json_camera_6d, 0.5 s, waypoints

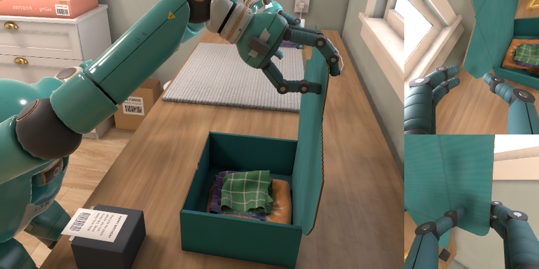R 193 -95 574, 86 49 10, 47 -70 -54, 24, tips 0 -21 146, 12 21 147, -12 20 147. L 225 -227 923, 49 84 -24, -86 51 3, 39, tips 0 29 145, 12 -28 146, -12 -28 147. Base. Camera 1382, 0 -85 -53
{"right": {"position": [0.193, -0.095, 0.574], "rotation": [0.192, -0.514, 0.836, 0.465, -0.702, -0.539], "gripper": 0.024, "thumb": [0.000, -0.021, 0.146], "index": [0.012, 0.021, 0.147], "middle": [-0.012, 0.020, 0.147]}, "left": {"position": [0.225, -0.227, 0.923], "rotation": [-0.149, -0.191, -0.970, -0.858, 0.512, 0.031], "gripper": 0.039, "thumb": [0.000, 0.029, 0.145], "index": [0.012, -0.028, 0.146], "middle": [-0.012, -0.028, 0.147]}, "base": [0.000, 0.000, 0.000]}

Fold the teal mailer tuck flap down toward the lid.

{"right": {"position": [0.188, -0.097, 0.573], "rotation": [0.192, -0.514, 0.836, 0.463, -0.704, -0.539], "gripper": 0.000, "thumb": [0.000, -0.011, 0.143], "index": [0.012, 0.011, 0.144], "middle": [-0.012, 0.010, 0.144]}, "left": {"position": [0.225, -0.227, 0.923], "rotation": [-0.149, -0.191, -0.970, -0.858, 0.513, 0.031], "gripper": 0.039, "thumb": [0.000, 0.029, 0.145], "index": [0.012, -0.028, 0.146], "middle": [-0.012, -0.028, 0.147]}, "base": [0.000, 0.000, 0.000]}
